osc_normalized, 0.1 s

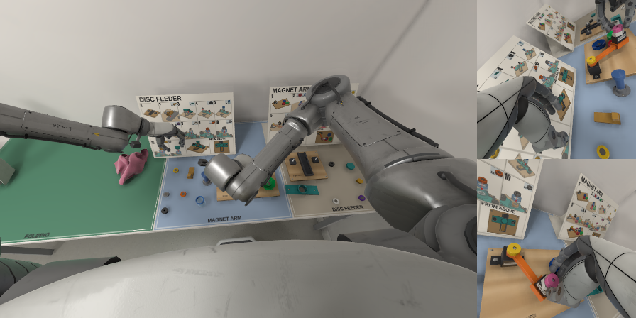R 421 -38 122, 0 0 -100, 76 -65 0, 28, tips 15 28 134, 26 72 136, 7 71 135, -11 47 60. L 576 239 132, 0 -1 -100, -51 86 -1, 41, tips 14 -22 134, 25 -79 136, 7 -80 135, -11 -43 71. Base. Head -5 57. Camera 126 -4 693, 54 -5 -84, -9 -100 0

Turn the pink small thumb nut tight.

[0.000, 0.000, 0.000, -0.002, 0.001, 0.056, 0.46, -0.002, 0.011, 0.000, 0.000, 0.000, 0.000, 0.000, 0.000, 0.000, 0.000, 0.000, 0.013, 0.000, 0.000, 0.000, 0.000, 0.000, 0.000, 0.21, 0.000, 0.000, 0.000, 0.000, 0.000, 0.000, 0.000, 0.000, 0.000, 0.000, 0.000, 0.000, 0.000, 0.000, 0.000, 0.000, 0.000]
